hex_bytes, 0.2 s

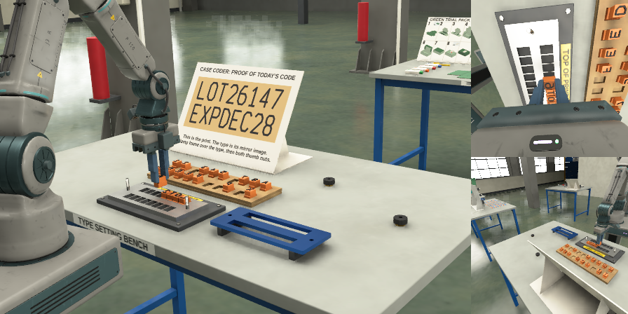R -206 463 1370, 1 100 0, 66 -1 75, 21. Base. Camera 535, -1 29 96, 100 5 0

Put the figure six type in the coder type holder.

8037FE875800800800FFF800800800
